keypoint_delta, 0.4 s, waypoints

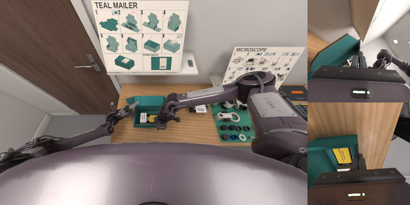R 27 692 217, -21 98 0, 1 0 -100, 2. L -102 578 333, 83 -32 46, 0 -82 -58, 2. Base. Head 0 60. Camera 755, 0 87 50, 100 0 0

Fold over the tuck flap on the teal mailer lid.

R500500499501501494501501503 L500467483499509520499569522 B500500500 E500500
